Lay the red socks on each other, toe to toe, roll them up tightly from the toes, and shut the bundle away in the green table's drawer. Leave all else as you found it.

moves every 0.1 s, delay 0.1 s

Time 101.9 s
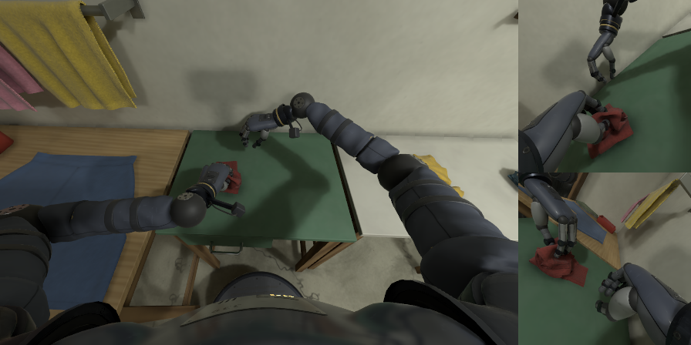C554 R490620365474596501404474505023t515528624i521566626m504566626r488567622l473569610e582585309 L475625330507593537483538409000t515451620i521436627m503438626r487446622l472445609e386588278 E497554

R470508487500499491500
R466510485500499490500e476490511
R467511484499499490500
R469510486499499490500
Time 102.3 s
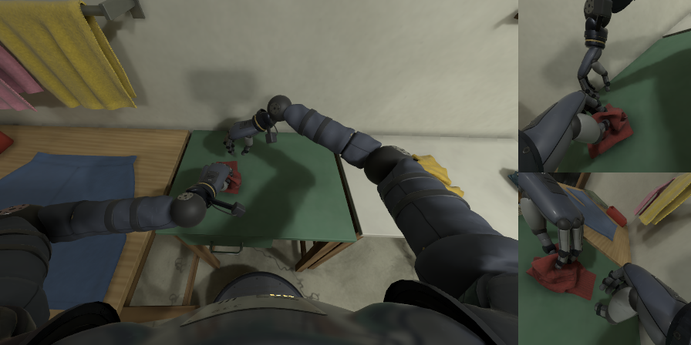C554 R477624359488599500401488504025t515527624i521567626m504567626r488568622l473569610e572582314 L475625330507593537483538409000t515451620i521436627m503438626r487446622l472445609e387588278 E497554

R473511487500499491500
R482512490500499493500
R490513494500500496500
R495513497500500497500
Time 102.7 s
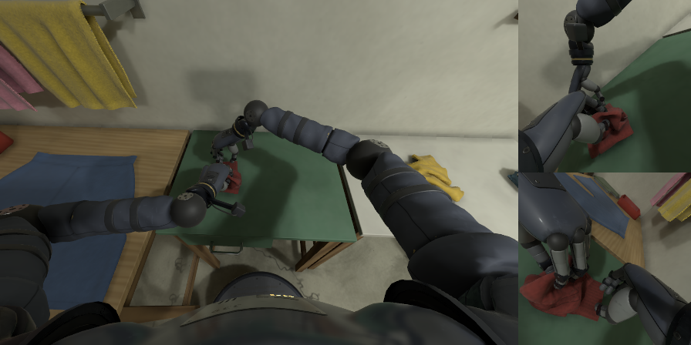C554 R470629355497600500400497503025t515527624i521567626m504567626r488568622l473569610e563581315 L475625330507593537483538409000t515451620i521436627m503438626r487446622l472445609e387588278 E497554

R497512499500500497500
R500507504 L499500500500502500500
R501503509 L499501500500503500500
R503502516 L500502500500505500500
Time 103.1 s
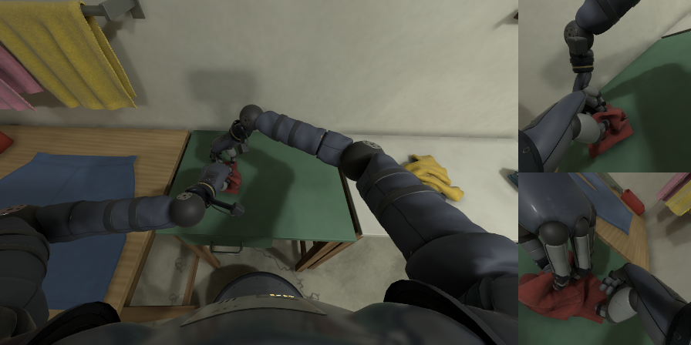C554 R469632358500600500400500503024t515527624i521566626m504567625r488568622l473569610e559581316 L475626330508593537480538410000t515451620i521437627m503438626r487446622l472445609e386587278 E497554

R505502521 L499502500499507500500
R506502525 L499502501499508499500
R505502525 L499502501500508499500
R505502525i500501500 L499502500500508500500
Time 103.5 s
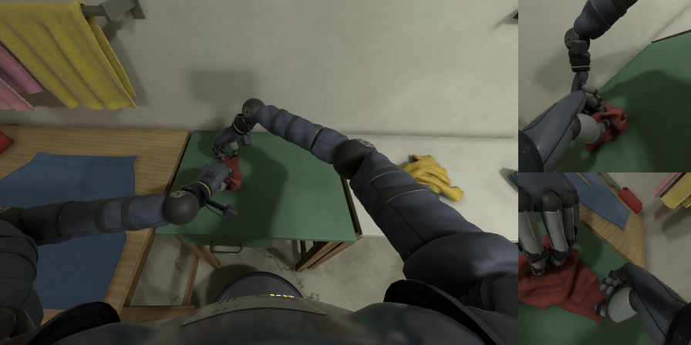C554 R471632366499600500400499503024t516527624i521566626m504567625r488568622l473569610e554580316 L475626330512593535471537412000t515451620i521436627m503438626r487446622l472445609e382584275 E497554

R505502525t499499501 L499502500500508500500
R505502524 L499502501500507500500
R505502521e478487502 L499502501500507500500
R505503518e479486501 L499502501500508500500
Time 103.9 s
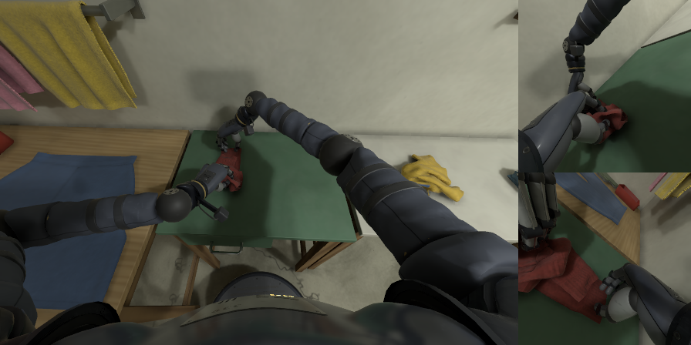C554 R473632376499600499400500503025t516527625i521567625m504567625r488568622l473569610e545576317 L474627330516593534461537416000t515451620i521436627m503439626r487446622l472445609e379581273 E497554

R504503515e480489500 L499502501500508500500
R503502510t498499500 L499502501500506500500
R503503507 L500501500500504500500
R502503504
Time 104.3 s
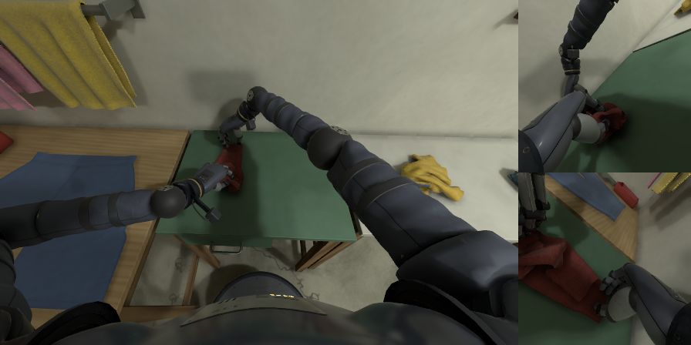C554 R474632380500600500400500503025t515527625i521567625m504567625r488568622l473569610e538571316 L474628330519593532453537420000t516451620i521436627m503439626r487446622l472445609e377579271 E497554

L500500501500501500500
Rt498498499
Rm500501500
Ri500499499
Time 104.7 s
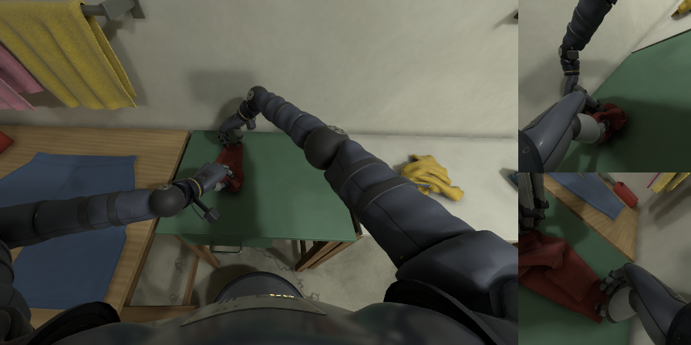C554 R474632381500600500400500503025t514527624i521567625m504567625r488568622l473569610e537571316 L474628330519593532453537420000t516451620i521436627m503439626r487446622l472445609e377578271 E497554

Rt500499500
R501500501t501498501r500498500l500498500
R501495500t501505499i500497500m500499500r500494500l500495500
R500491498t502513497i500494499m500497499
R498488493t502519494i499491498m500495498e518496505
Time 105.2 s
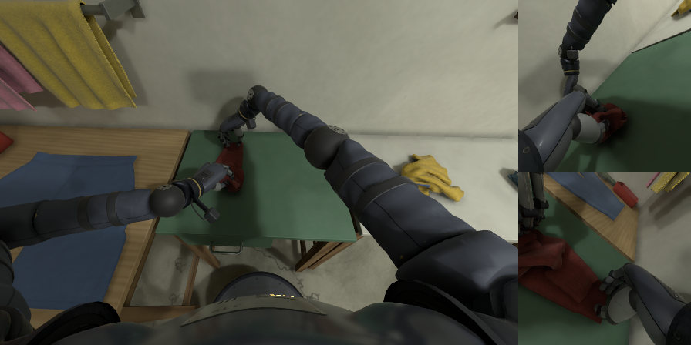C554 R474631380500600500400500503023t515528624i521565625m504567625r488564622l472566610e539571317 L474628330519593532453537420000t516451620i521436627m503439626r487446622l472445609e377578271 E497554

R496490487t502516496i499492498m500495499r500498500l500498499e523497505
R495495482t499492503i500504502m500501501r500503500l500503499
R496500486t499492503i500504501m500502501r500498500l500498500
R498501495500500500500t499487504i501507502m500502501r500503500l500503500
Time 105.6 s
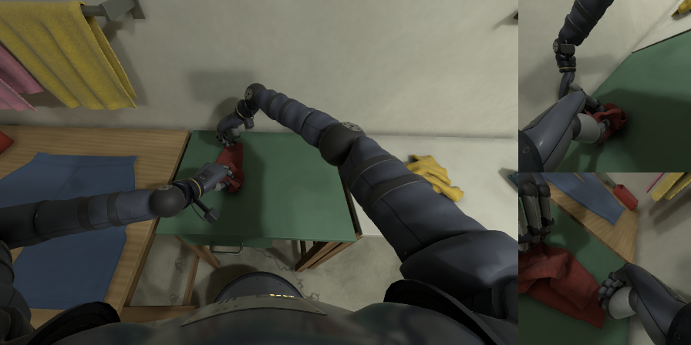C554 R472628374500600500400500503013t515535623i521562625m504564625r488563622l472566609e548571318 L474628330519593532453537420000t516451620i521436627m503439626r487446622l472445609e377578271 E497554

Rm500501501
R500500500
hold
R500499498 L501499500
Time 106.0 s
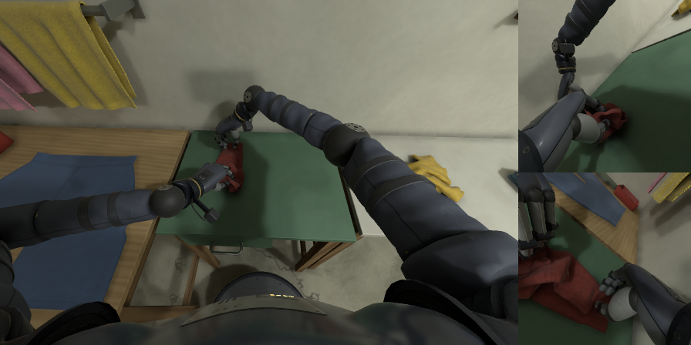C554 R472628374500600500400500503021t515530624i521565625m504565625r488565622l472567609e548571318 L474628330519593532453537420000t516451620i521436627m503439626r487446622l472445609e377578271 E497554

R499500496 L501498500
R499505495
R499510496
R499511498
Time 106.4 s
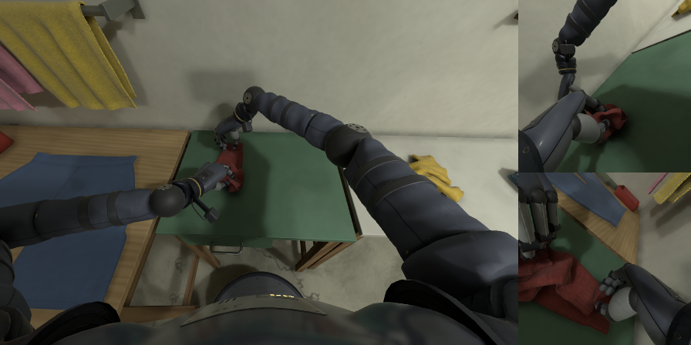C554 R471629373500600500400500503021t515530624i521565625m504565626r488565622l472567609e549573318 L474627330519593532453537420000t516451620i521436627m503439626r487446622l472445609e377578271 E497554

R499509499 L500500499
L499500495
R500502499 L498500491
L496500487500501500500
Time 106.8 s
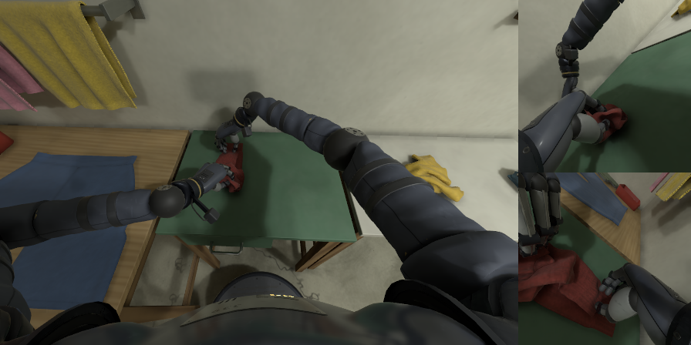C554 R471632372500600500400500503021t515529624i521564625m504565626r488565622l472567609e549574318 L474627329519593532453537420000t516451620i521436627m503439626r487446622l472445609e376578270 E497554

L496500483500502500500
L495501482500502500500
Rt500499500 L495501482500502500500
L496502485
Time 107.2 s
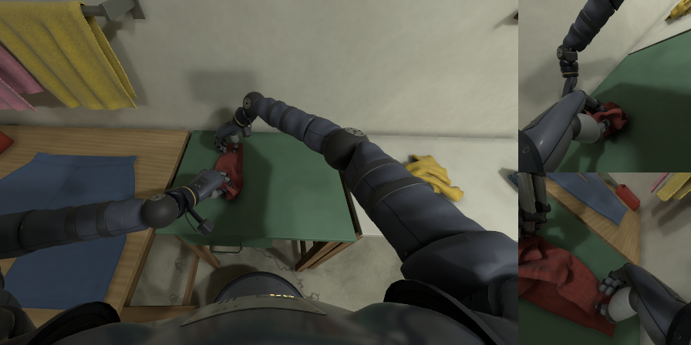C554 R471632372500600500400500503021t515529624i521564625m504565626r488565622l472567609e549574318 L472628322520593532451538422000t516451620i521436627m503438626r487446622l472445609e373578265 E497554

Ri499501501 L498502488
L498502491
L499502494
L499501497
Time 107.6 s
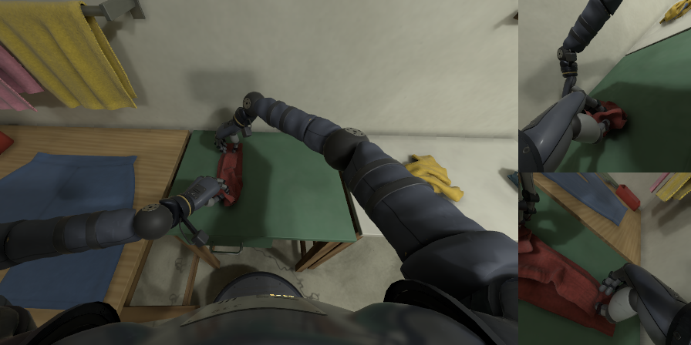C554 R471632372500600500400500503021t515529624i521564626m504565626r488565622l472567609e549574318 L471628317520593532450538422000t516451620i521436627m503438627r487445623l472445609e372578262 E497554

hold
Ri500502500 Lr501502499
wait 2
Rt500500501i500502500
hold
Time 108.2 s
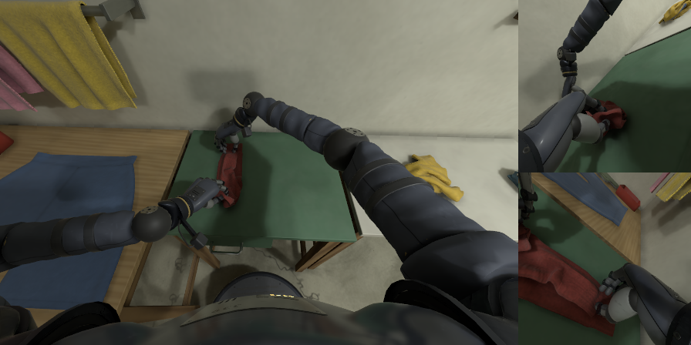C554 R471632372500600500400500503021t515529624i521564625m504565626r488565622l472567609e549574318 L471628317520593532450538422000t516451620i521436627m503438627r487445623l472445609e372578261 E497554

hold
hold
hold
Rt500500499
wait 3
Rt500499500
Ri501501501
hold
hold
Ri500501501
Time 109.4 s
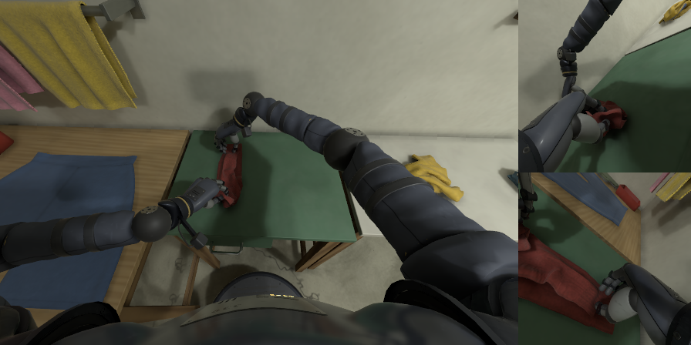C554 R471632372499600500400499503021t515529624i522564626m504565626r488565622l472567609e549574318 L471628317520593532450538422000t516451620i521436627m503438627r487445622l472445609e372578261 E497554

hold
hold
Rt499500501i499501500
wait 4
Ri500501500
Rt500499500
hold
Ri500501500
hold
hold
Rt499499500i500501500
hold
Rt499498499
hold
hold
